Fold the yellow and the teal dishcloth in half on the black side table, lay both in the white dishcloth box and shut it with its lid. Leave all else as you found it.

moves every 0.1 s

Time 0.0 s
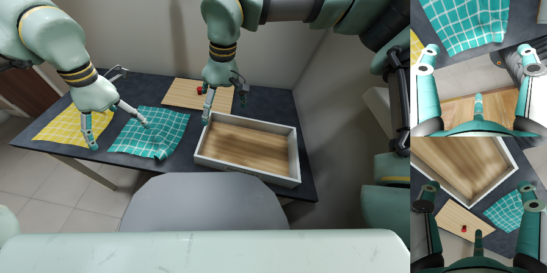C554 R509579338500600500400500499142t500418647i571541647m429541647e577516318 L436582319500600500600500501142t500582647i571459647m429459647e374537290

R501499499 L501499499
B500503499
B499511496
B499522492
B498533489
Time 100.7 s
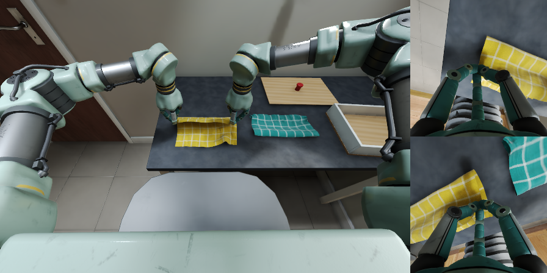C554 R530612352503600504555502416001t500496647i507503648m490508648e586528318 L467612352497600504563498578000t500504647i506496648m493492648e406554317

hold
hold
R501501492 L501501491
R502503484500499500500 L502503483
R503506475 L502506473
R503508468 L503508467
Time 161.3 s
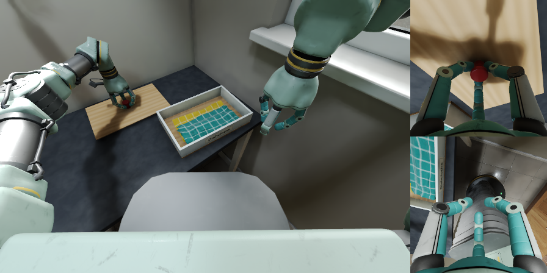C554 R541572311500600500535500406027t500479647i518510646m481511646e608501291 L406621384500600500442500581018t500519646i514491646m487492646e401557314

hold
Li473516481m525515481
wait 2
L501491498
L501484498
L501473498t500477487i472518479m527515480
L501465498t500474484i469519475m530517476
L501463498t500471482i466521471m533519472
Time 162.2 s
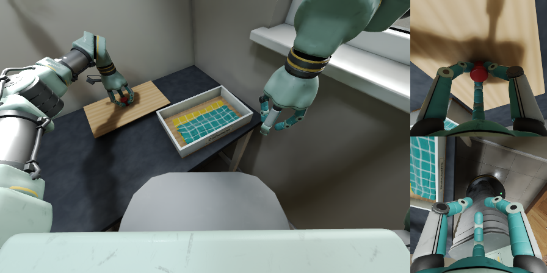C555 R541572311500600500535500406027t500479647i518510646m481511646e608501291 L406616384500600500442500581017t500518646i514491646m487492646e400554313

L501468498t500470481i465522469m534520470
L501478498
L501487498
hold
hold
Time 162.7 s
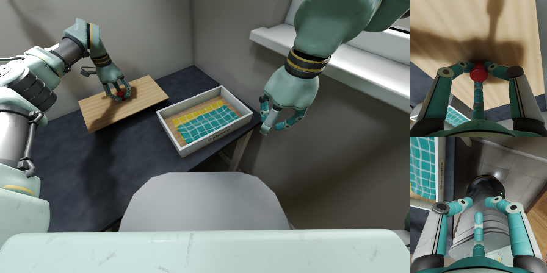C554 R541572311500600500535500406027t500479647i518510646m481511646e608501291 L405609384500600500442500581017t500518646i514491646m488493645e400550313

hold
hold
hold
L508489497
L515480495
L527466492
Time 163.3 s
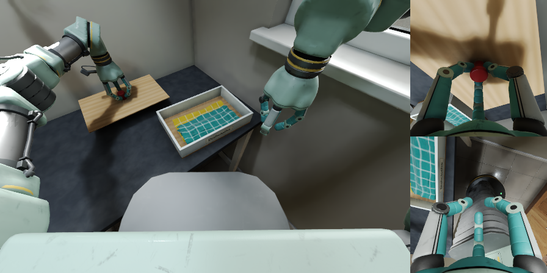C555 R541572311500600500535500406027t500479647i518510646m481511646e608501291 L407607384500600500442500581017t500518646i514491646m488493645e400549313

L538457489
L550456486
L559461484500501501500
L567473483
L571483482500502500500m534519471
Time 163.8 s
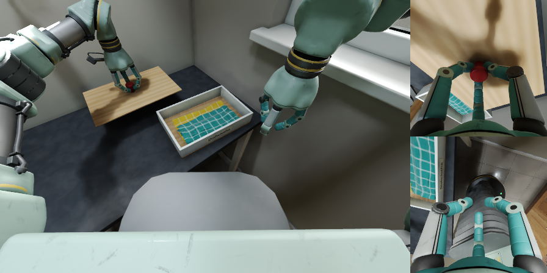C554 R541572311500600500535500406027t500479647i518510646m481511646e608501291 L423594380500600500442500582017t500518646i514491646m488493645e401541314

L573491481500502500500
L573495481500502500500e528505514
L573497481500502500500
L573497481500502500500
L574497481500502500500
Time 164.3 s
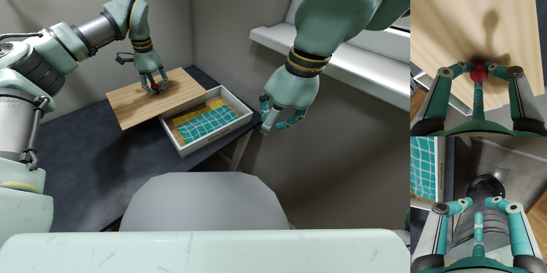C555 R541571311500600500535500406027t500479647i518510646m481511646e608501291 L453591373499600500444499583017t500518646i514491646m488492645e410541318

L574496481500502500500
L573497481500502500500
L573498481500502500500
L570503482500502500500
L565509483
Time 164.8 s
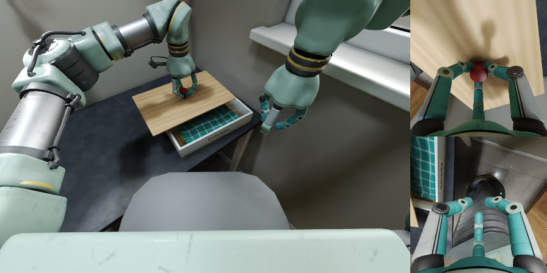C554 R541571311500600500535500406027t500479647i518510646m481511646e607500291 L479591367499600500447499585017t500518646i514491646m488492645e427542324

L552515486
L539518489
L527517492e523520503
L519515494e518517503
L512509495
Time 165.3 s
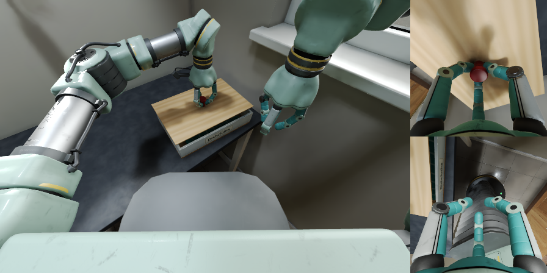C555 R541572311500600500535500406027t500479647i518510646m481511646e607501291 L498599363499600500447499585017t500518646i514491646m488492645e439548326

L506504497
hold
Li465523468m533518471
hold
hold
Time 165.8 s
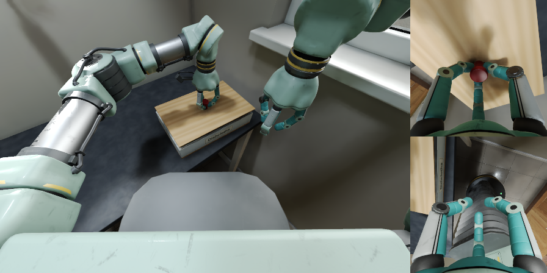C554 R541572311500600500535500406027t500479647i518510646m481511646e607501291 L499601363499600500447499585017t500518646i514491646m488492645e440550326

hold
hold
L498497499
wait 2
L497500499
L496504499
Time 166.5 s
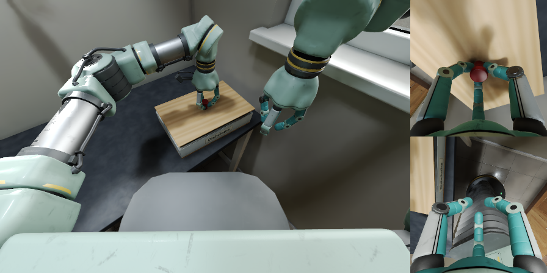C554 R541572311500600500535500406027t500479647i518510646m481511646e607501291 L499601363499600500447499585017t500518646i514491646m488492645e440550326

L496506499
L497507499
L498506498
L499506498
L499506498
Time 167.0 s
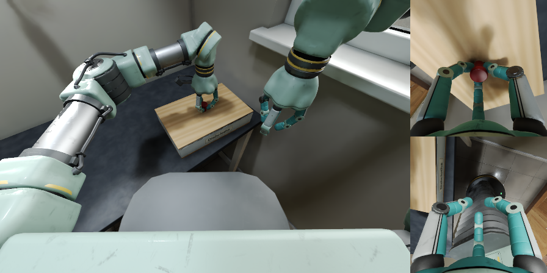C555 R541572311500600500535500406027t500479647i518510646m481511646e607501291 L498605363499600500447499585017t500518646i514491646m488492645e439552325

L499505499
L499503499
hold
Lt500470480m533518472
hold
hold
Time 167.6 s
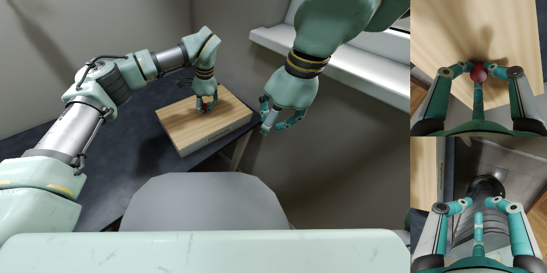C554 R541572311500600500535500406027t500479647i518510646m481511646e607501291 L498607363499600500447499585018t500518646i514490646m487492646e439554326

L499499498t500484492i480513487m518510489
Lt500500501i499500500m500501500
Lt500502500i501500500m499499500
L499499499t500502500i502499500m498499500
Lt500503499i503499499m498498499
L499499499t500508500i508496500m491495500
Lt500511500i511495500m488493500
